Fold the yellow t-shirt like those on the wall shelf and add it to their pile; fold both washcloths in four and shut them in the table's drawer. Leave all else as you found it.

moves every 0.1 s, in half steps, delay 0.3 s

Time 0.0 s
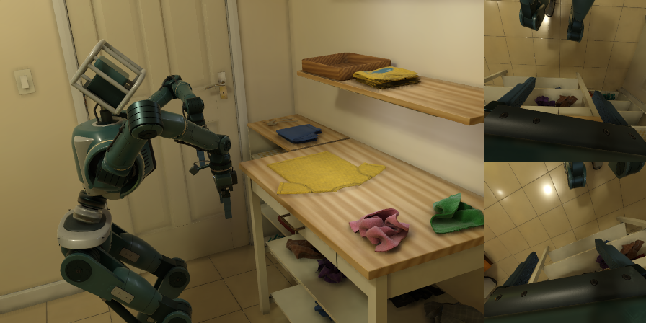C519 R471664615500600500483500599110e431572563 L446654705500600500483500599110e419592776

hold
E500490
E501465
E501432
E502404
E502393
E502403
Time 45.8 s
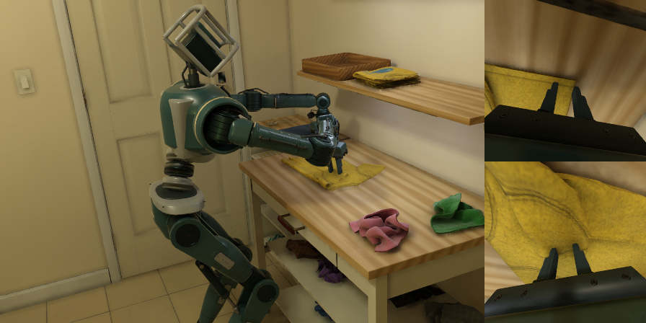C519 R575678713516597519423500564029e549627629 L574678774500600500594500534028e499616780

R523498513504502495500
R524496509504502495500
R526492510506500496503
R524490509506500496500
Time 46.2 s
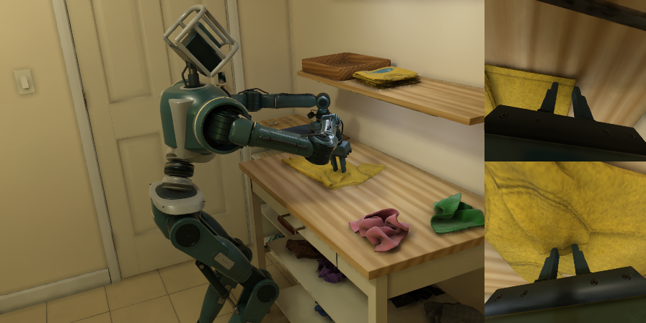C519 R580678716518596521424500565026e549626632 L574678774500600500594500534028e499616780

R525486507507502494500
R527484508507502494500
R527486508506500496500
R528488510506500496500
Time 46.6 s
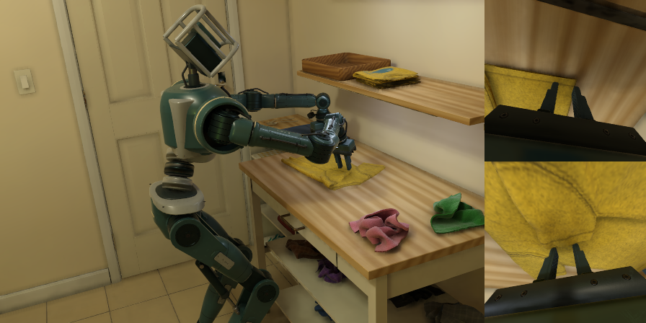C519 R586676718522594525424500566029e549626633 L574678774500600500594500534028e499616780

R531490509507502494500
R531494509507502494500
R531498509506500496500e503492510
R533500510504500495500
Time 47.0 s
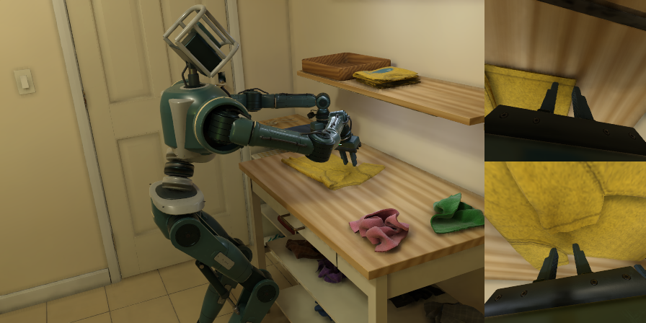C519 R592673720525592529425500566029e550625634 L574678774500600500594500534028e499616780

R535502509504500495500
R537502510504500495500
R539504510504500495503
R537504510503500497500
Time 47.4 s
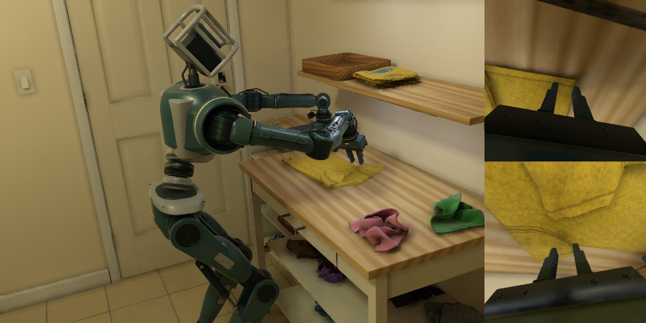C519 R599673722529590532425500566029e550624637 L574678774500600500594500534028e499616780

R533504508505500498500
R530504507503500497500
R526506505503500497500
R521504506503500497500
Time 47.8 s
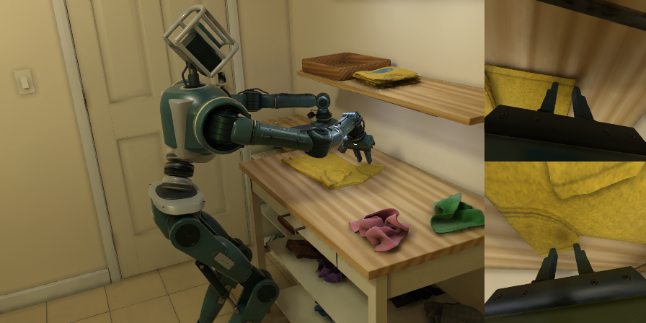C519 R607673724531588535425500566032e549624641 L574678774500600500594500534028e499616780

R518504504
R512502502501500498500
R510500502
hold
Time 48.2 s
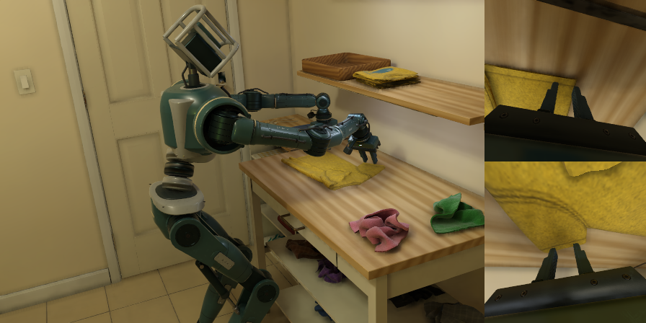C519 R613675725533587537425500566032e549624645 L574678774500600500594500534028e499616780

R501500503
hold
hold
hold
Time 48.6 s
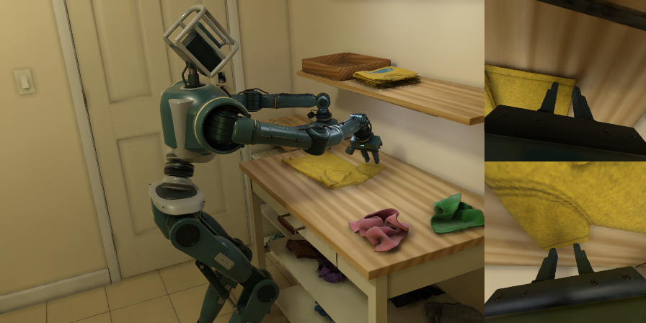C519 R614675726533587537425500566032e548623647 L574678774500600500594500534028e499616780

R495498496
R489496494499502502503
R483494489497506503500
R473492486494510504505
R463488480493512508500
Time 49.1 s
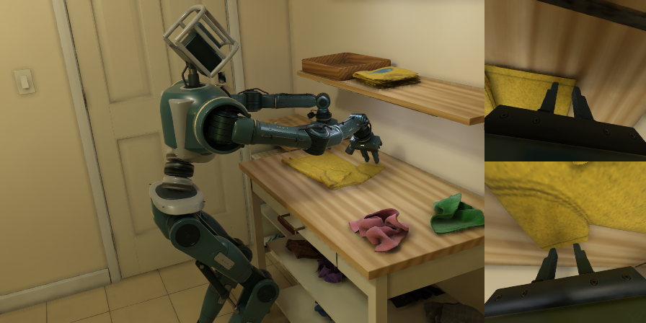C519 R614674726533587537425500567032e548623647 L574678774500600500594500534028e499616780

R455486477492514510504
R454486474492516510500e508488473
R453488476490516509504
R453490476489514511500
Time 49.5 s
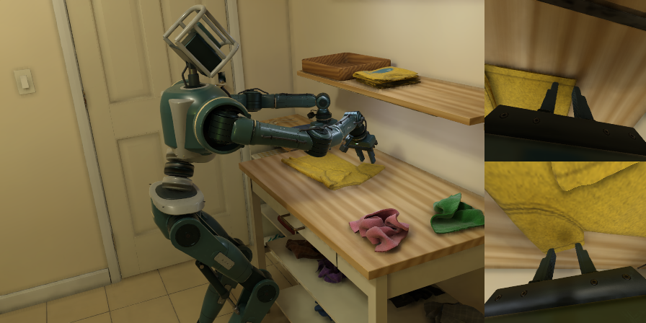C519 R608673723532589532430500571039e549623642 L574678774500600500594500534028e499616780

R453492476491514512504
R453494476491516512500
R453498478490516509500
R453500478492514510500
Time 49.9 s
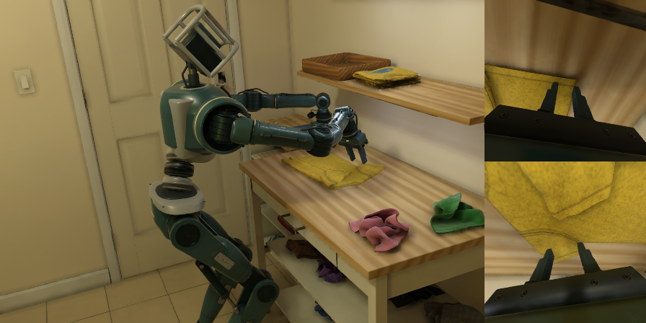C519 R598670717529593522439500579047e550622637 L574678774500600500594500534028e499616780

R451502477495514509504
R452504475497514509500
R451506477497512509503
R453508478497512509500
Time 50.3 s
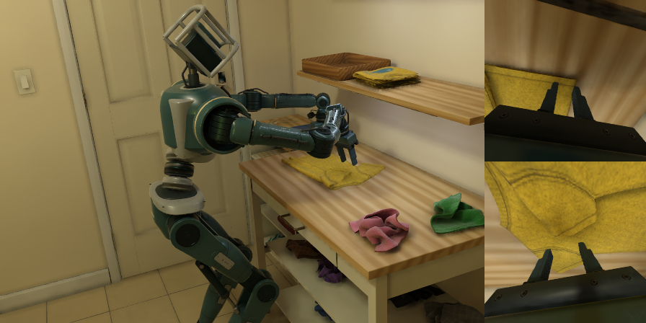C519 R587669712523596513448501585051e551622634 L574678774500600500594500534028e499616780

R455510479497514509500e498506482
R463512484497514507500
R471512487497512507500
R478516492498508506500
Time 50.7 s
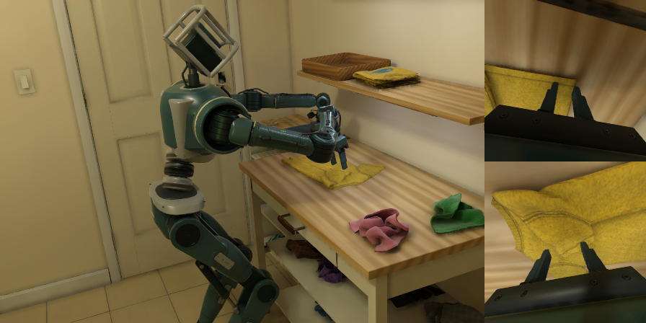C519 R577670707518598509457500590058e550624629 L574678774500600500594500534028e499616780

R485520494499504504503
R489524496
R494522498
R498516499
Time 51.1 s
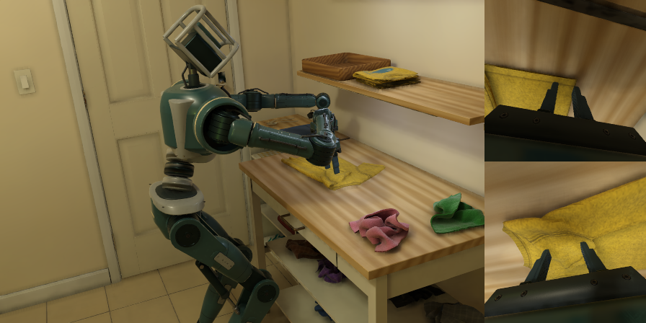C519 R570673704514599506465500594058e549626627 L574678774500600500594500534028e499616780

R500510500
hold
R500500500500500500497
hold
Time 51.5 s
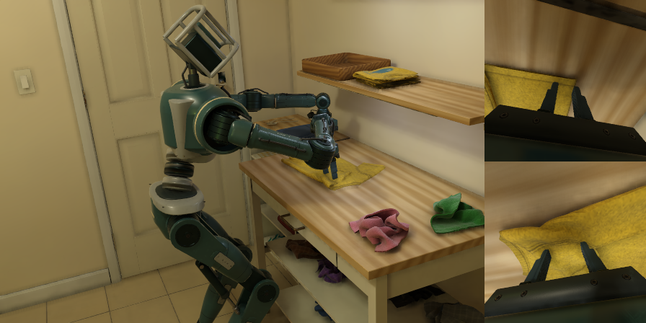C519 R568678703513599505466500594061e548628627 L574678774500600500594500534028e499616780

R500500500
hold
hold
R496500499
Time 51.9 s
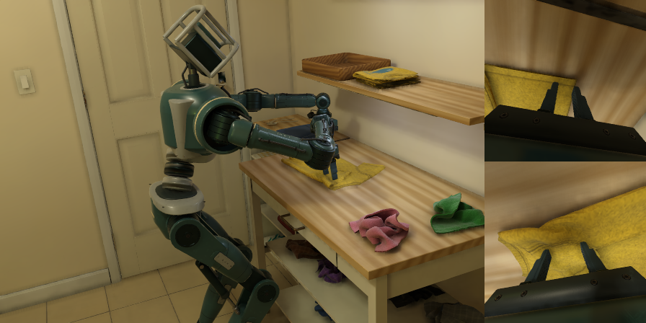C519 R568678703513599505466500594058e548629627 L574678774500600500594500534028e499616780

R494500498500500500503
R491500497
R487500495
R485500494500500500497
R483500494
R483500494
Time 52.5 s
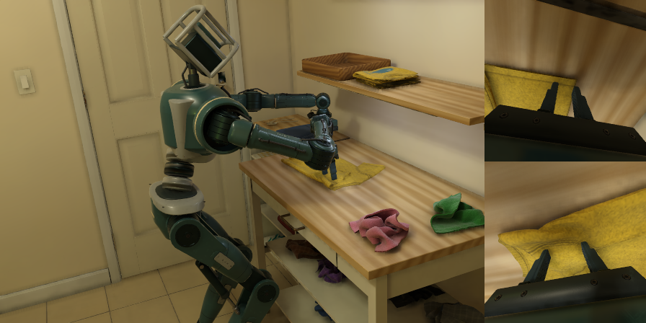C519 R567678703513599505466500594061e548629626 L574678774500600500594500534028e499616780

R485500494
R485500494
R483500494498498499500
R484500492498498499503
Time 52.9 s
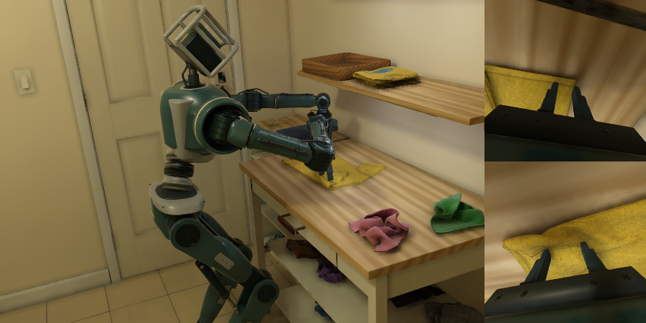C519 R564678702513599505466500594058e548629624 L574678774500600500594500534028e499616780

R486500493500500500500
R491500497
R494500498500500500497
R496500499
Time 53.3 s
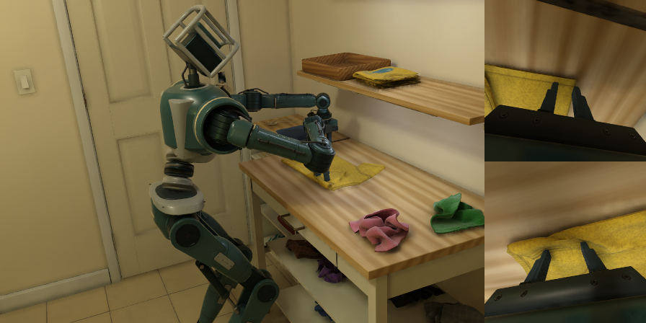C519 R560678700513599505465500594061e548630623 L574678774500600500594500534028e499616780

R498500499500500500490
hold
R500500500500500500510
hold
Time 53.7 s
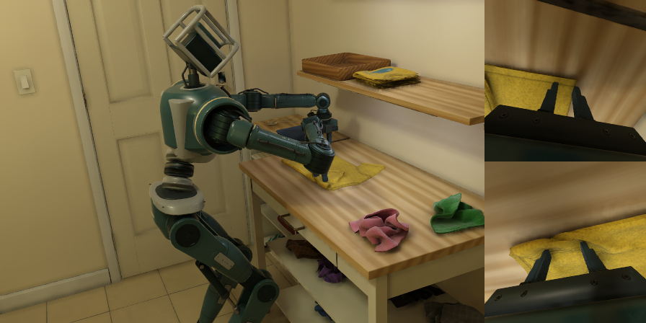C519 R559678699513599505465500594058e547630622 L574678774500600500594500534028e499616780

hold
hold
hold
hold
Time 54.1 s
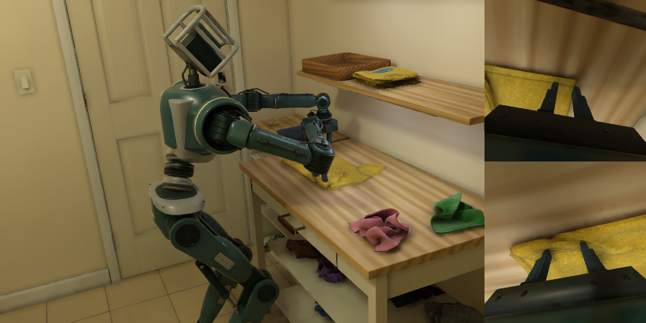C519 R558678699513599505465500594060e547630622 L574678774500600500594500534028e499616780

R498500499
R494500500
R493498497
R493496497
R496492499500500500496
R499482502
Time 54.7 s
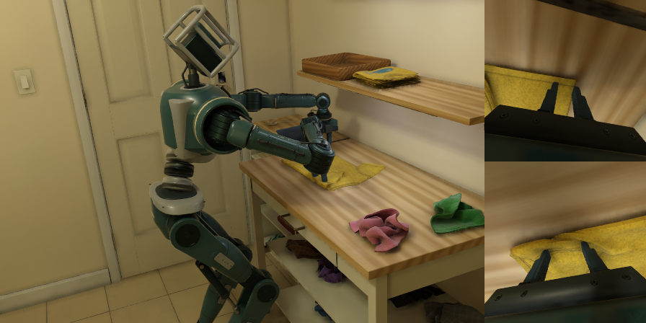C519 R558678699513599505465500594060e547630622 L574678774500600500594500534028e499616780

R503470503500500500495e507480503
R507468505
R511472504500498500500
R518482509503494497500
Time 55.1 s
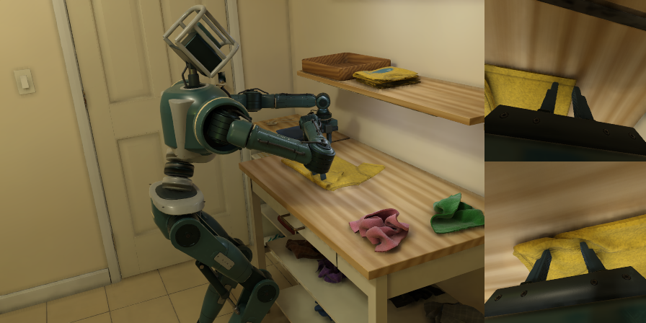C519 R557675699513599505465500594053e547630622 L574678774500600500594500534028e499616780

R526492512505490493497
R533496514503490491500 L502500501
R542498520503488491497
R549498523505488493500 L499500502
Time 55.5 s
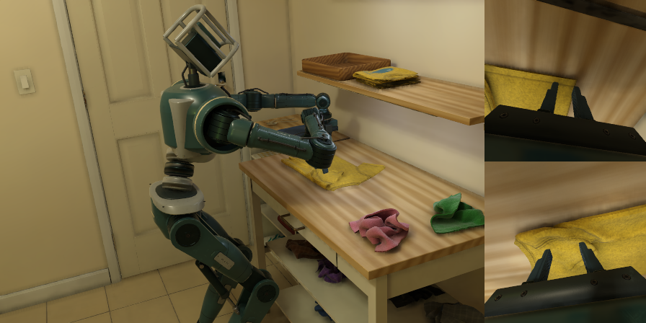C519 R560670701515599507462499593050e549626623 L574678774500600500594500534028e499616780

R551498523505488493500 L499502502
R554498527505488491500
R558500528505490491495
R559500526505490491500 L499500502
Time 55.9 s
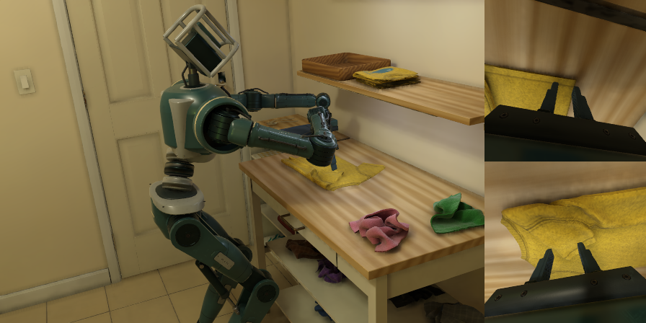C519 R570669705520597511454499589047e549625625 L574678774500600500594500534028e499616780

R557498525503488491500 L499502502
R551498523503488491500
R547500522505488491497
R548502520505490493500
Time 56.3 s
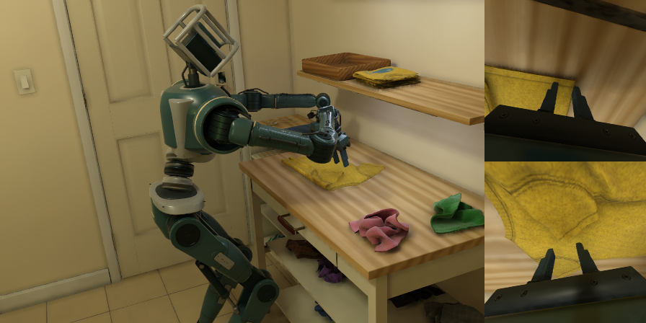C519 R582669711525595516447499585042e550624629 L574678775500600500594500534028e499616780

R547502522507490494500e502492518 L500502500
R547504524507490494500
R548504520505490493500
R547506522507488494500
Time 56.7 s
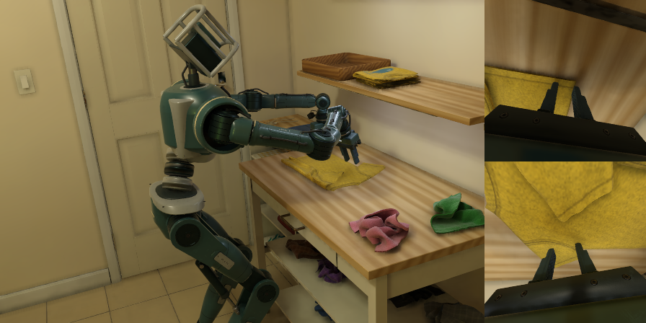C519 R593669716529593522440500580039e550623633 L574678775500600500594500534028e499616780

R545508521507490494497 L499502502
R542510520505490493500
R538510518505490493496
R533510514507490494500 L500502500
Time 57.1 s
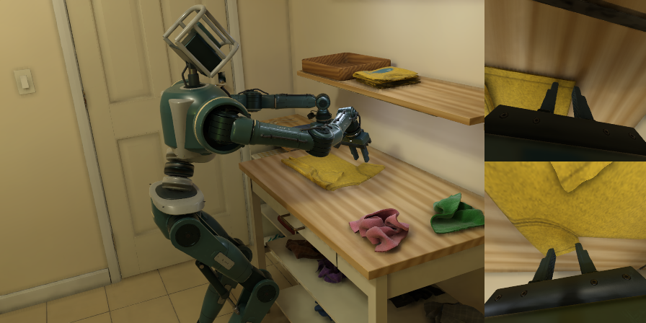C519 R604670721531591529433499574039e550622639 L574679775500600500594500534028e499617780

R527510512507490494500
R519512511504492495500 L498502499
R514512509503494497500 L498502499500500500503
R509512505 L499504502
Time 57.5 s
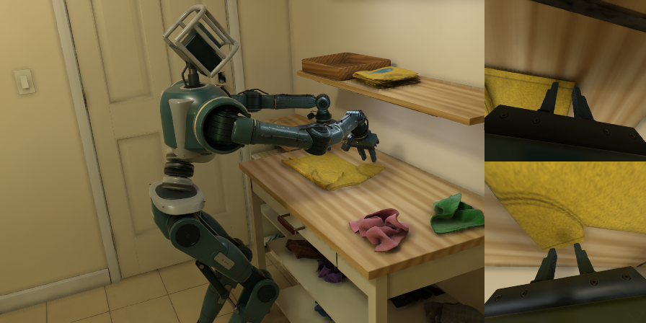C519 R612672724532588535428499569034e549622645 L574679775500600500594500534028e499617780

R505514504501500498500 L499504502
R503512503
R501510503 L500502500
R502508501 L500502500
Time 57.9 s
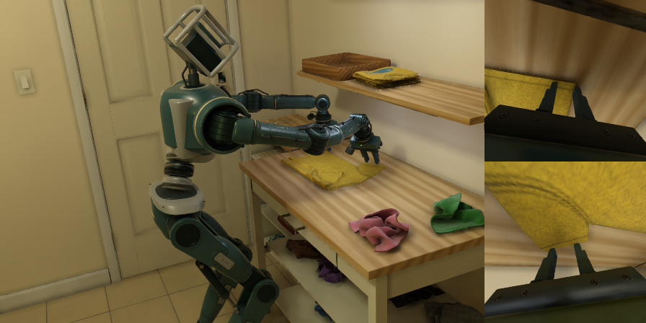C519 R614675726533587538425499566034e548623648 L574680775500600500594500534031e499617780

hold
hold
hold
hold
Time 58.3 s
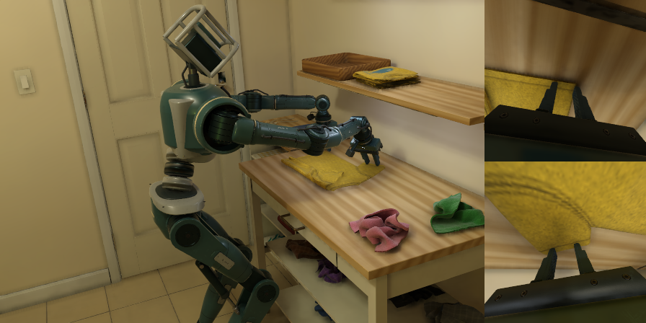C519 R615677726533587537425500567034e547624649 L574680775500600500594500534031e499617780

R500502500
R499504502 L500502500
R501504503 L500506500
R501504503 L500508500
R504506501 L500506500
R504508501 L500506500500500500497
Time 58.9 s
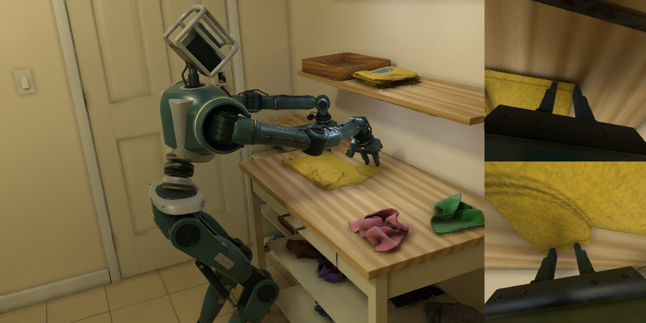C519 R615678727533587537425500567034e547624650 L574680775500600500594500534031e499617780

R502508501 L500508500
L500508500
L502510501
R502510501
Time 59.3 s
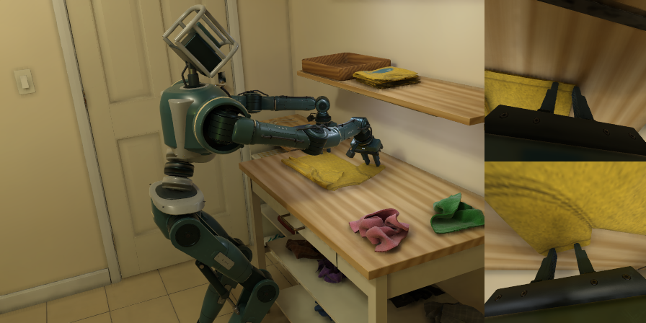C519 R615678727534586538425500567034e547624651 L573682775500600500594500534028e499618780

L500508500
L500508500500500500503
hold
hold
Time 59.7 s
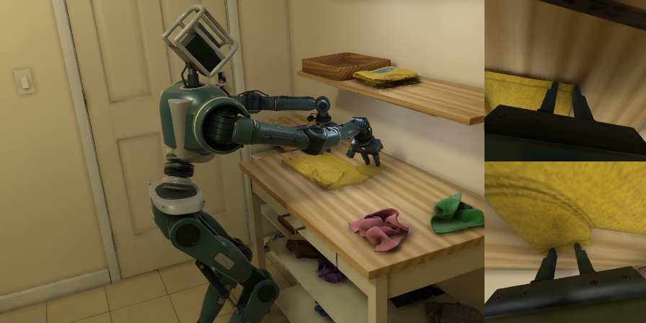C519 R615678727534586538425500567034e547624651 L573682775500600500594500534028e499618779

hold
L500508500500500500497
hold
hold
hold
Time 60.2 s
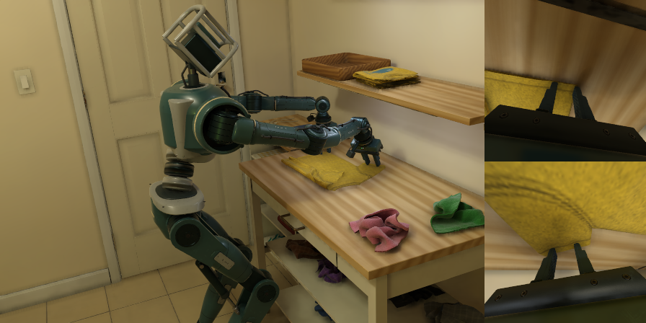C519 R615678727534586538425500567034e547624651 L574682775500600500594500534031e499618779

L502508501
hold
L502508501500500500503
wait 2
L500508500500500500497
R500510500500500500493 L498508499500500500493
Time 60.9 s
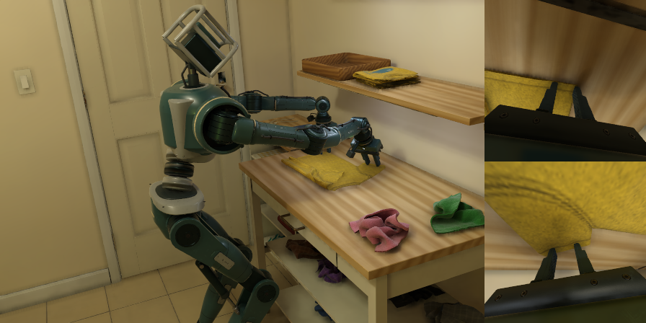C519 R616678727534586538425500567034e547624652 L574682775500600500594500535031e499618779

hold
R501510498497500501495 L498508499501500498497
L496508499
R500510500499500502496 L496510499500500500496
L494510498
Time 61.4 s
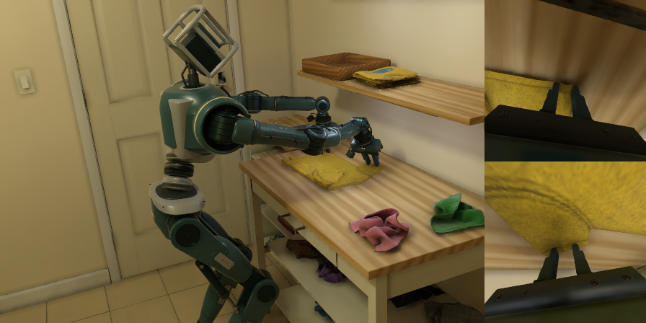C519 R615678728534586538425500567028e547625651 L573682775500600500594500535024e499618780

R503512499498500499495 L496508499500500500496
R501510498498500499500 L496508499
R500510500499500502495 L496510499500500500497
R500512500499500502500 L494508498
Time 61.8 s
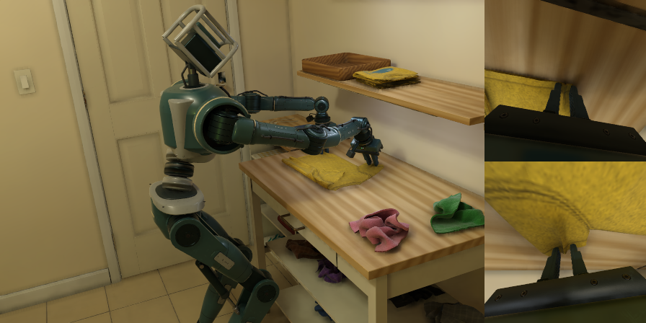C519 R615678728533586538425499566020e547624652 L573682775500600500594500535017e498619781

R501512498497500501497 L496508500499500502497
R501510498 L496510500
R501510498500500500497 L496508500500500500497
R501512498
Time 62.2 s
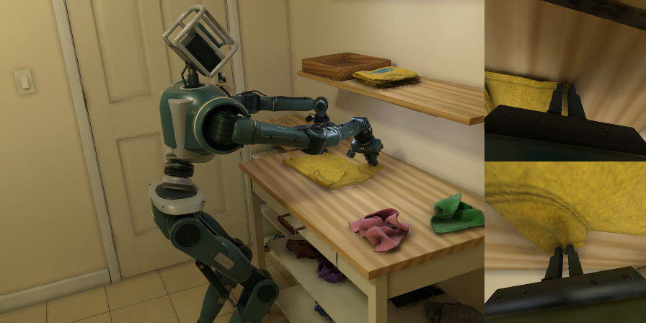C519 R616678728533586538425500566011e547624652 L572682774501600500594499535011e497619782

L496510500
R501512498497500501500
L497508501
R501512498497500501490
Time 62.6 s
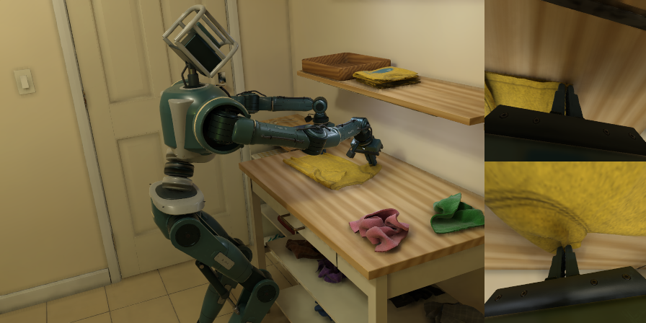C519 R616678728534586538425500566004e547625651 L571682774501600500594499535004e496619783

hold
L500510500
hold
hold
L499508502
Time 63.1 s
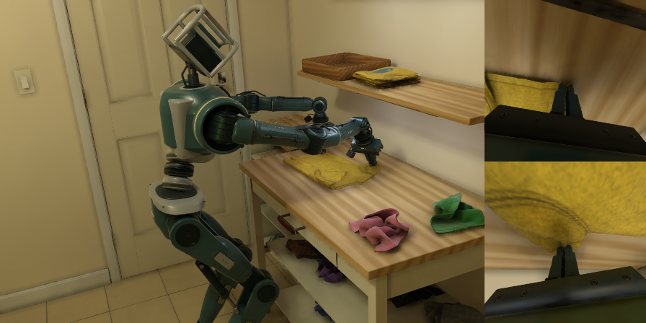C519 R616678728534586538425500566004e547624652 L571682774501600500594499535004e496619783

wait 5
R499508497499502502500
R499506497 L500506500500500500500
R497500497500502500500 L498504499501500498500
R496494494500504500500 L497502501501500496500
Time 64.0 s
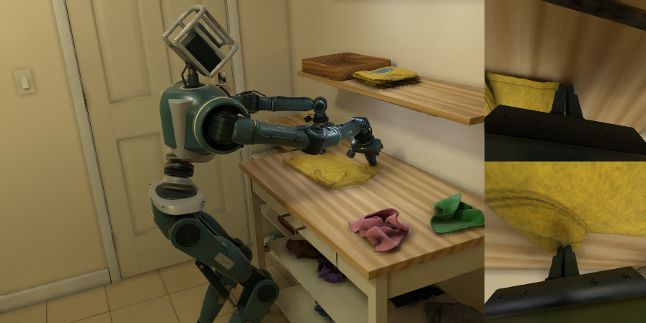C519 R616678728534586538425500566004e547624652 L571682774500600500594500535004e496619783

R494484493501506498500 L497498501502500494500
R492476493501508498500 L498494499503500493500
R488472493501508498500 L496490499503500491500
R485470490503510497500 L496488500504500489500
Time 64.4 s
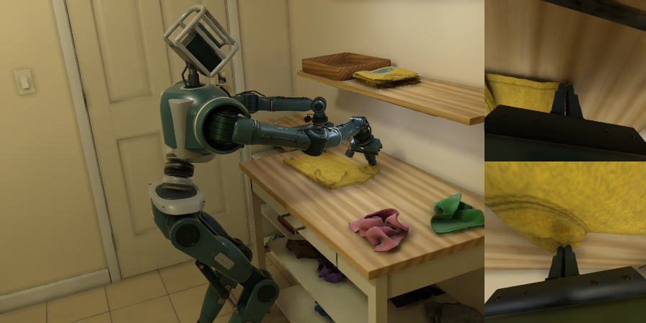C519 R615677727534586537427500568004e547625650 L571681774502600501594497535004e495619784

R483472489503510497500 L496488500504500489500
R481474489503510499500 L496488499504500489500
R478476490503512499500 L494490498505500487500
R476478489501514496500 L493492497505500487500
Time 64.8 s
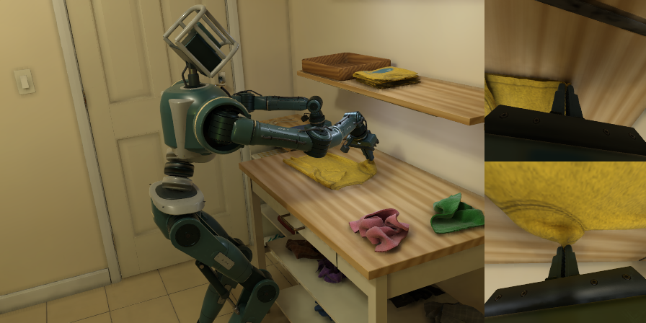C519 R612671725539585536432500573004e549624643 L570679774510599504593489535004e492619789

R472478490501516496500 L493492497505500487500
R468478488501518496500 L493492497506502485500
R467482486501518496500 L491492497506502485500
R464484487504518495500 L489492496506500485500
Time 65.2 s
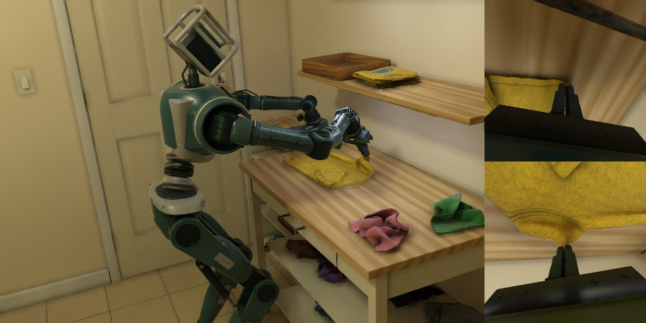C519 R607665723544583534439500579004e550624637 L569677774520598508592479534004e487619793

R464486487504518495500e501500481 L489494496504500484500
R463488486501518496500e501498485 L489498496506500485500
R464494487501516496500 L491500497506500485500
R466500487501516496500 L491500497506500485500
